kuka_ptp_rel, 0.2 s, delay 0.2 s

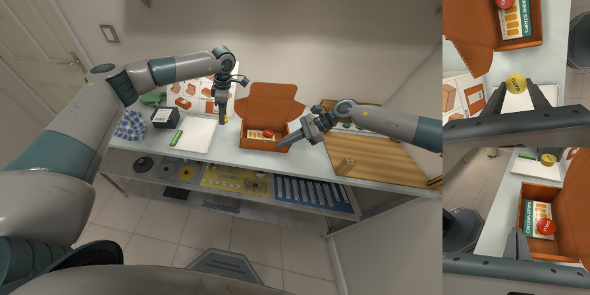R joints 87 49 -99 93 -56 55 -63, 632 -167 903, -3 66 -75, 100 3 0, 2. L joints 92 24 -87 84 -95 91 -27, 703 107 966, 11 1 -99, -99 -4 -11, 54. Torso joints 673. Base. Head 10 48. Camera 134 13 1396, 66 12 -75, 17 -98 0

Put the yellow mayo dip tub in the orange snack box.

R: GRIP(0.0)
L: PTP_REL {A1 0.03, A2 -6.22, A3 -0.12, A4 -6.09, A5 -0.27, A6 -0.15, A7 0.14}
L: GRIP(43.9)
